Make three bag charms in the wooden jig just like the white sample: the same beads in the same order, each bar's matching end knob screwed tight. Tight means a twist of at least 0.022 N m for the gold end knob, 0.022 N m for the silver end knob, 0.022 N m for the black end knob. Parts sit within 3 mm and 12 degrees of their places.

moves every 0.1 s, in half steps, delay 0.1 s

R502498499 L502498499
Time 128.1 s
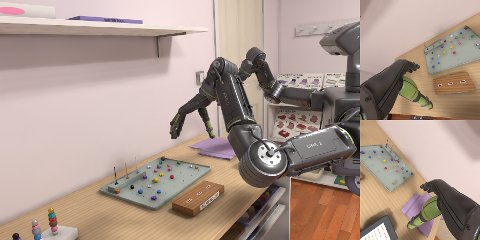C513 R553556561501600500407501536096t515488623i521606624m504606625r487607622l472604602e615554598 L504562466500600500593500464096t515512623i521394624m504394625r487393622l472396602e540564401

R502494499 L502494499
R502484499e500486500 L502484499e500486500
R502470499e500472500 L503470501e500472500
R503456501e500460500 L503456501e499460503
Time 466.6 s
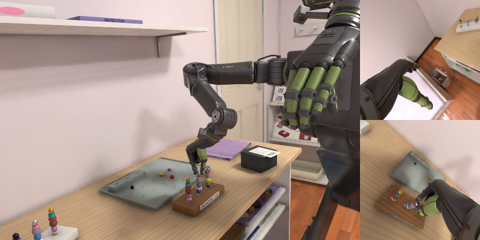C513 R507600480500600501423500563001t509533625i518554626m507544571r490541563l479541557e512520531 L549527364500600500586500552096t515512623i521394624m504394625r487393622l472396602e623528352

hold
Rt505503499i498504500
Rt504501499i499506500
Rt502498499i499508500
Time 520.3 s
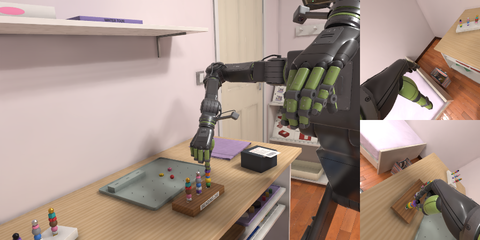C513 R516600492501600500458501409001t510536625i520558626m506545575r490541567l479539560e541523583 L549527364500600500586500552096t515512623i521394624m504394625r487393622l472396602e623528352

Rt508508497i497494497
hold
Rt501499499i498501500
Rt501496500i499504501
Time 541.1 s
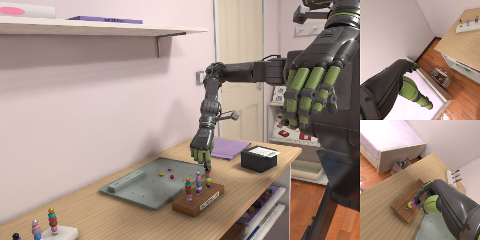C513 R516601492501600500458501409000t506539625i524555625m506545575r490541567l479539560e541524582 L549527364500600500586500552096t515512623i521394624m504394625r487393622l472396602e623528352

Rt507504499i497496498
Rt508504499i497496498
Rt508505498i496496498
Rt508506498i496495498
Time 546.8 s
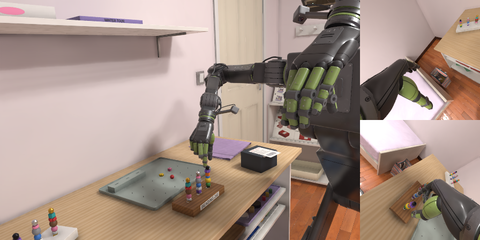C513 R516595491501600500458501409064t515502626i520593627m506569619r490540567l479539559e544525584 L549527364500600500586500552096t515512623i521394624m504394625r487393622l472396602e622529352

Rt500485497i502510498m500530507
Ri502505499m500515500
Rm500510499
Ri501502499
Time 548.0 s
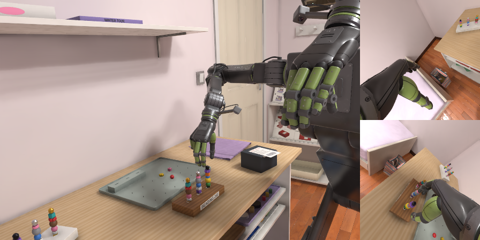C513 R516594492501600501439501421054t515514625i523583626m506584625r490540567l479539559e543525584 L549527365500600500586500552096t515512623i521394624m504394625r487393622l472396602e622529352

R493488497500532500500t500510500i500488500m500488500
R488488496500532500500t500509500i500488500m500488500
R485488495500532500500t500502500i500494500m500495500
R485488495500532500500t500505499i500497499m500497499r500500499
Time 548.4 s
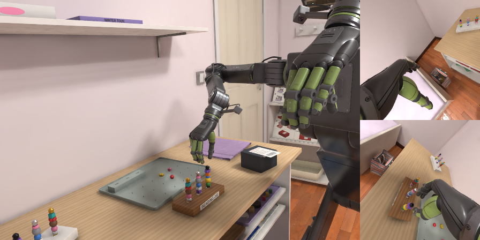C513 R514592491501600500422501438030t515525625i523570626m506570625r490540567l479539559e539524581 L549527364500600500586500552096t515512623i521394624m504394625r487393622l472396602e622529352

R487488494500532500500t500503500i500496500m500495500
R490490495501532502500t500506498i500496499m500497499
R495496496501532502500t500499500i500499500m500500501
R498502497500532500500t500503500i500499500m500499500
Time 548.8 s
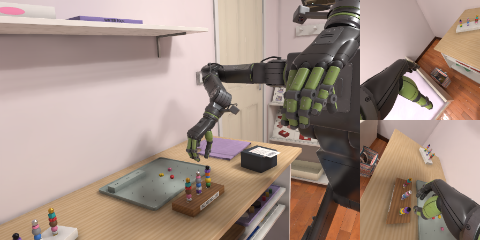C513 R511590490500600501409500458023t515529623i523566625m506567625r490540566l479539559e533523575 L549527364500600500586500552096t515512623i521394624m504394625r487393622l472396602e622529352

R501506497500532500500t500497501i500501501m500500501e467496467
R503508498500532500500t500502500i500498500m500498500
R506508498500530500500t500499500i500499500
R510508501502532499500
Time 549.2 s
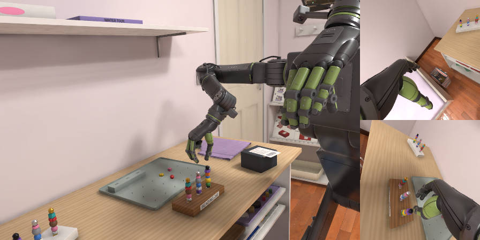C513 R511592489500600500402501481022t515529624i523566625m506566625r490540566l479539559e528523568 L549527364500600500586500552096t515512623i521394624m504394625r487393622l472396602e623529352

R514508503503532501500m500499500
R515508505501532502500
R515506505500532500500e477500465 Le502500499
R514504508500530500500
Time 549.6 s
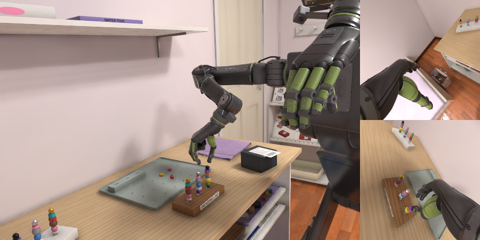C513 R514594490500600501400500508023t515528624i523566625m506565625r490540566l479539559e523524561 L549527364500600500586500552096t515512623i521394624m504394625r487393622l472396602e623528352

R514504508500528500500
R513502506500524500500
R508502505502518499500
R504500502502512499500
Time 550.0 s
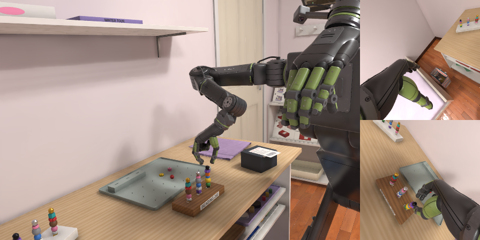C513 R516595492501600501403500524023t515528624i523566625m506565625r490540566l479539559e520525556 L549527364500600500586500552096t515512623i521394624m504394625r487393622l472396602e623528352

hold
hold
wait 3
R501500502
hold
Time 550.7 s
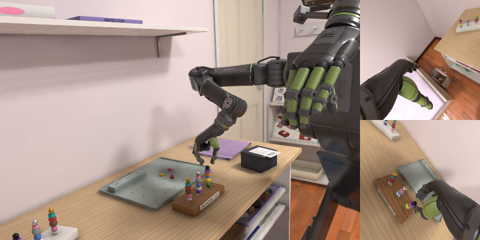C513 R516595492501600501403500525023t515528624i523566625m506565625r490540566l479539559e520526555 L549527364500600500586500552096t515512623i521394624m504394625r487393622l472396602e623528352

hold
R501498502
hold
hold
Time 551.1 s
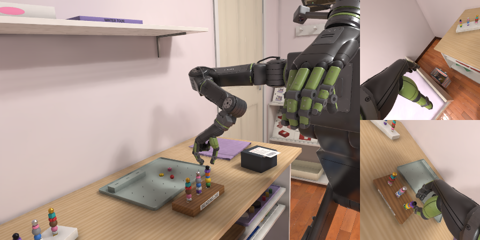C513 R516595492501600501403500525023t515528624i523566625m506565625r490540566l479539559e520526555 L549527364500600500586500552096t515512623i521394624m504394625r487393622l472396602e623528352

R503502501
R503510501
R501518502498502501500
R501520502
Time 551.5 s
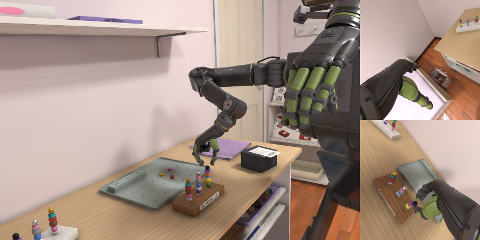C513 R516598492501600501403500525023t515528624i523566625m506565625r490540566l479539559e520527555 L549527364500600500586500552096t515512623i521394624m504394625r487393622l472396602e623528352

R501516502
R503512501
hold
hold
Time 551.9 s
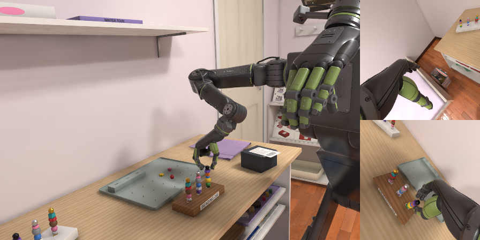C513 R516601492500600501403500526023t515528624i523566625m506565625r490540566l479539559e519528554 L549527364500600500586500552096t515512623i521394624m504394625r487393622l472396602e623528352

hold
R501498502t500504500i500495500m500495500
hold
Rt500504500i500495500m500495500
Rt500504500i500494500m500495500
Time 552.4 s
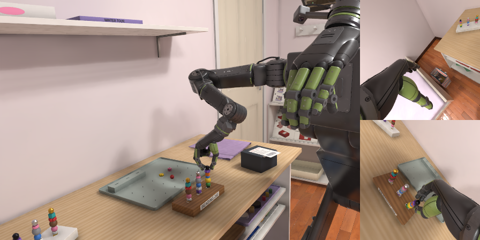C513 R516601492500600501403500526014t515532624i523561626m506561625r490540566l479539559e520528555 L549527364500600500586500552096t515512623i521394624m504394625r487393622l472396602e623528352

Rt500504500i500495500m500495500
Rt500504500i500494500m500495500
Rt500499500i500499500m500494500
Rt500505499i499497499m500498499
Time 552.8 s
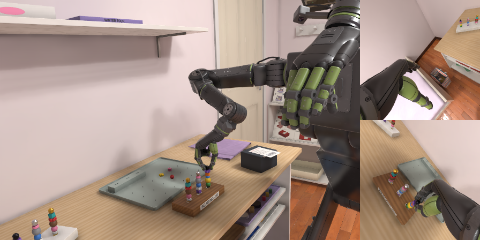C513 R516601492500600501403500526008t515533625i524557626m506556626r490540566l479539559e520528555 L549527364500600500586500552096t515512623i521394624m504394625r487393622l472396602e623528352

Rt501514496i499494498m499495497r500500498l500500498
Rt501513496r500500497
Rt501512496i499492497m500494497r500500497l501500497
Rt501512496i498491496r500500497
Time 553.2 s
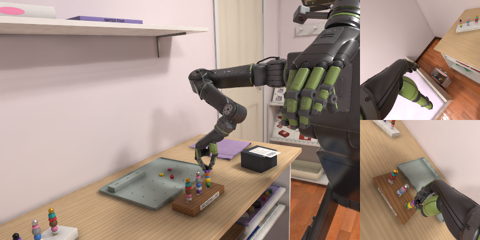C513 R516601492500600501403500526005t515536624i524556626m506554625r490540563l479539557e520528555 L549527364500600500586500552096t515512623i521394624m504394625r487393622l472396602e623528352

Rt501513496i498490496m500494497r500500497l501501498
Rt502515495m499494497r500500497l500501498
Rr500500497l500500498
R503498501500504500500t502516495l500500498
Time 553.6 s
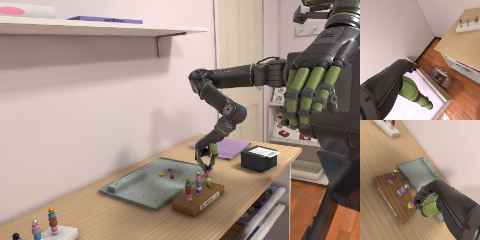C513 R516601492500600501403500526004t515536624i525555625m506553624r490540560l479540554e520528555 L549527364500600500586500552096t515512623i521394624m504394625r487393622l472396602e623528352

R503498501500510500500i497490497r500501497l500501498
R502498499500518500500i497490496m500494497l500501498
R502498499500526500500t502516494i496489496
R501498502500532500500m500493497r499501499l500501499
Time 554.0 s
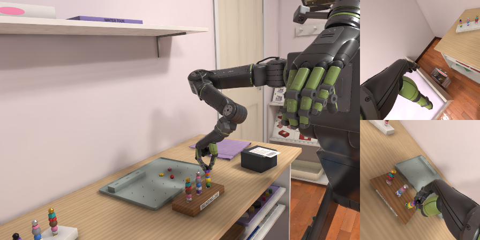C513 R516601492500600501407500538003t514536624i524555625m506554625r490541557l479541552e518529551 L549527364500600500586500552096t515512623i521394624m504394625r487393622l472396602e623528352

R501498502501536502500t504517494l500501499
R501498502501538502500r500501499e487504465
R503498501500538500500e487494465
R503498501500538500500t506514495i498491496m500494497r500502499e487486465
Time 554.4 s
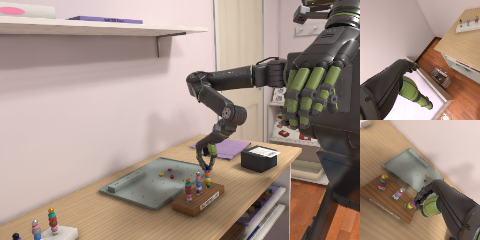C513 R516601492500600501421499561004t512536624i523555626m506554625r490542556l478542551e516530545 L549527364500600500586500552096t515512623i521394624m504394625r487393622l472396602e623528352

R501498502500536500500t507513496e489482471
R501498502500532500500t507515495i498491496m500493497e491478470
R501498502500528500500
R503498501500520500500t508518494m499492496e495488482
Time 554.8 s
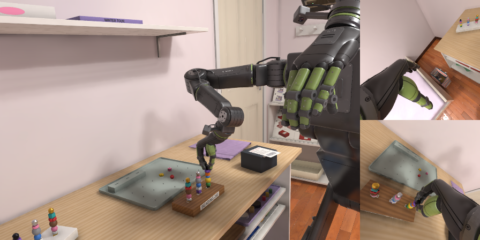C513 R516601492500600501438499578004t511535624i523554625m506555625r490543556l478542551e514526539 L549527364500600500586500552096t515512623i521394624m504394625r487393622l472396602e623529352

R500498500499512498500t509520493i498490496m499491495
R500498500t510520493m499490495
Rt511520493
hold
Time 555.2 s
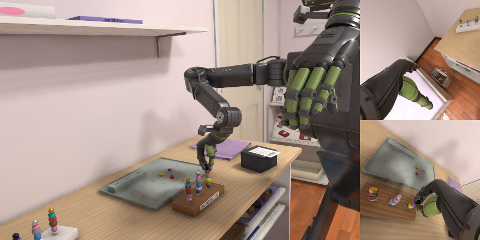C513 R516601492500600501442500582003t511536624i524553625m506554625r490543556l478542551e514525538 L549527364500600500586500552096t515512623i521394624m504394625r487393622l472396602e623528352

hold
hold
Rt511519493i497490496m500491496
Rt505509497i498495498m500496498
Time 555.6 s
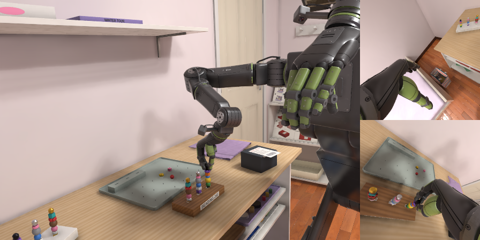C513 R516601492500600501442500582003t511536624i524554625m506554625r490543556l478542551e514525538 L549527364500600500586500552096t515512623i521394624m504394625r487393622l472396602e623528352

Rt500499500i500501500m499500500
Rt500498500i500502500m499502500
Rt501496500i500504500m500504500
Rt502492500i500511500m501510500r500498502l500499502
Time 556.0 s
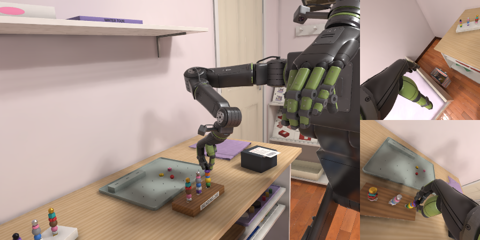C513 R516601492500600500442500582008t511533624i524556625m505557625r490543556l478542551e514525538 L549527364500600500586500552096t515512623i521394624m504394625r487393622l472396602e623528352

Rt503492500i500511500m501509500r500499504l501498503
Rt503497500i500507500r500498507l501498505
Rl500499503
Rr500499503
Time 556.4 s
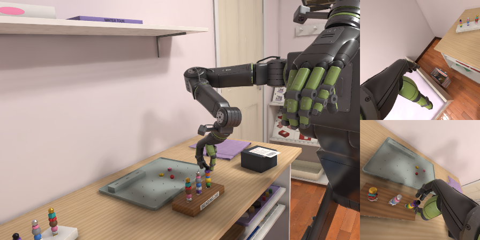C513 R516601492500600500442500582023t514527624i524566625m506566625r490541562l479540556e514525538 L549527364500600500586500552096t515512623i521394624m504394625r487393622l472396602e623528352

Ri499499500r500500502l500500502
R501496502r500500502
Rr500500502
R503494501r500500502l500500502e498490494
R503490501e497484492
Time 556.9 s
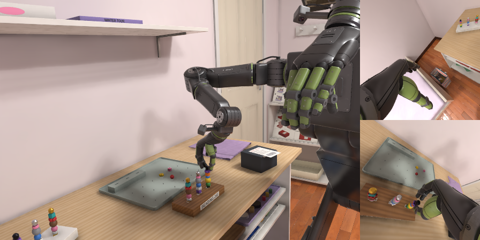C513 R516600492500600500442500582022t514528624i523565625m506566625r490541565l478540557e514524538 L549527364500600500586500552096t515512623i521394624m504394625r487393622l472396602e623528352

R503486501r500499501e497480492 Le497500499
R501484502l501500501e500478493
R501480502502508499500e500484496
R500474500500520500500e499480491
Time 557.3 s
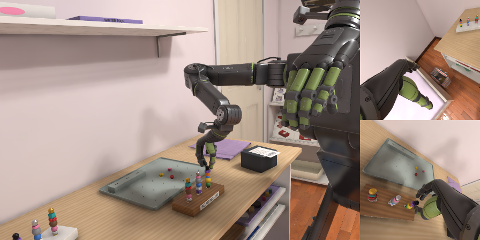C513 R516598492500600501443500582022t514528624i523565625m506566625r490540566l479539559e514520537 L549527364500600500586500552096t515512623i521394624m504394625r487393622l472396602e623528352

R501476497500534500500e498472478
R496476493500548500500e497472473
R492482488500558500500e497474466
R490484488500560500500e498482471
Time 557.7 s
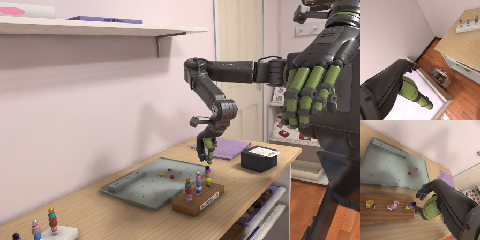C513 R515593491501600501469499595022t514528624i523565625m506566625r490540566l479539559e513514532 L549527364500600500586500552096t515512623i521394624m504394625r487393622l472396602e623528352

R488486484500560500500
R488490484500560500500
R486494485500560500500
R485496484500558500500
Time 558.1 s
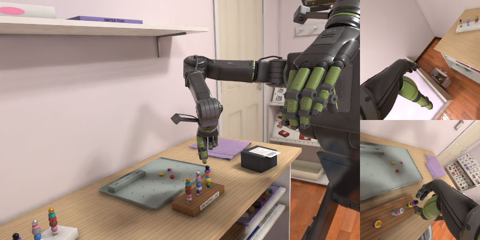C513 R512591487500600501513499599022t514528624i523565625m506566625r490540566l479539559e513515528 L549527364500600500586500552096t515512623i521394624m504394625r487393622l472396602e623528352

R486498483500558500500
R486500483500558500500
R488504484500558500500
R488506484498560501500
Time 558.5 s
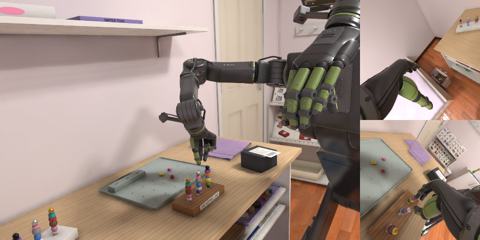C513 R509591483501600502554498584022t514528624i523565625m506566625r490540566l479539559e512518526 L549527364500600500586500552096t515512623i521394624m504394625r487393622l472396602e623528352

R490510488498560501500
R493512493498558501500
R496512498500554500500e501508513
R499508498500550500500
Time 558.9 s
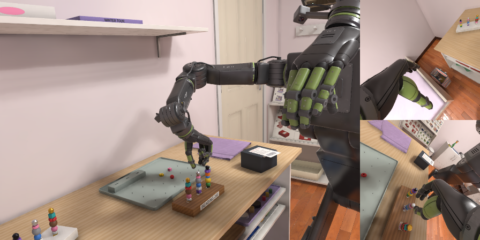C513 R507594480501600501585499552022t514528624i523565625m506566625r490540566l479539559e512520528 L549527364500600500586500552096t515512623i521394624m504394625r487393622l472396602e623528352

R500506500498538501500
R501504502498528501500
R503500501500518500500
hold
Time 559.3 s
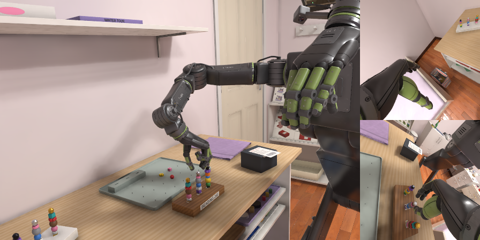C513 R506595480501600501596499528022t514528624i523565625m506566625r490540566l479539559e513521532 L549527364500600500586500552096t515512623i521394624m504394625r487393622l472396602e623528352

hold
R501500502
R501506502498500501500
R503514501
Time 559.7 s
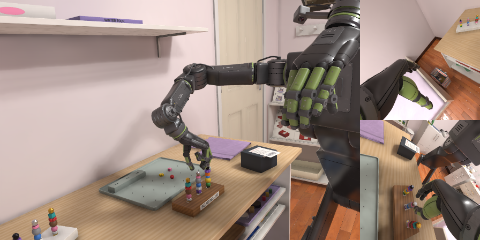C513 R506595480501600501596499526022t514528624i523565625m506566625r490540566l479539559e513522532 L549527364500600500586500552096t515512623i521394624m504394625r487393622l472396602e623528352

R503518501
R503520501
R503516501
R501510502
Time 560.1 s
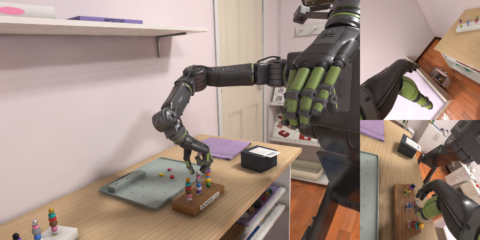C513 R507600480501600501596499526022t514528624i523565625m506566625r490540566l479539559e512524531 L549527364500600500586500552096t515512623i521394624m504394625r487393622l472396602e623528352

hold
hold
hold
Rt501504500i500496500m500495500
hold
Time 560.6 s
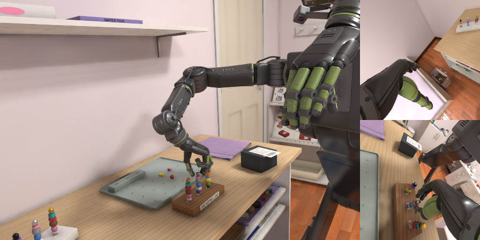C513 R507601480501600501596499526021t514529624i523564625m506565625r490540566l479539559e512524531 L549527364500600500586500552096t515512623i521394624m504394625r487393622l472396602e623528352

Ri500496500m500495500
Rt500503500i500496500m500495500
Ri500496500m500495500
Rt500503500i500495500m500495500
